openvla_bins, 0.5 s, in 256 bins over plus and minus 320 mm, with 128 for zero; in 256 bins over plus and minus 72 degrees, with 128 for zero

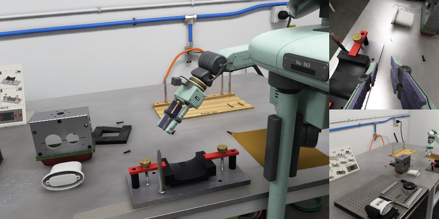R 10 52 935, -58 81 -4, -46 -29 84, 26. Base. Camera 516, -6 -94 -35

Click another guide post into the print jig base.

129 121 149 129 138 132 55 128 128 128
